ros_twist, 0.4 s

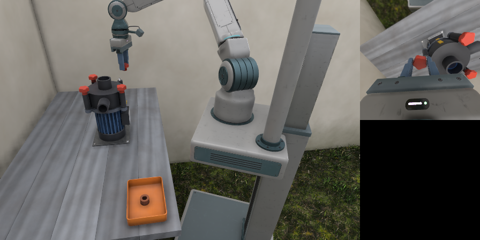R 549 -71 1062, 0 0 -100, -9 100 0, 36. Base. Camera 33 814 1401, 24 -82 -52, -96 -29 2

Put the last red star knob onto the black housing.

twist: {linear: {x: 0.033, y: 0.043, z: -0.029}, angular: {x: -0.01, y: -0.02, z: 0.86}}
gripper: {position: 0.027}
cmd_vel: {linear: {x: 0.000, y: 0.000}, angular: {z: 0.000}}
